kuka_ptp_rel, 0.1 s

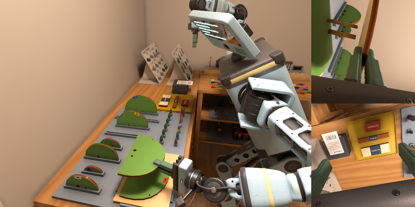R joints 26 142 42 105 149 -98 42, 352 -251 395, 0 0 -100, 0 100 0, 110. L joints 126 120 -118 120 29 24 -47, 416 496 122, 94 -35 -3, 3 -2 100, 7. Torso joints 353. Base. Camera 288 1016 635, 21 -86 -46, -97 -23 -2

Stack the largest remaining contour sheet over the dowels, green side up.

L: PTP_REL {A1 0.12, A2 0.00, A3 -0.19, A4 0.02, A5 0.03, A6 -0.02, A7 -0.13}
L: GRIP(0.0)
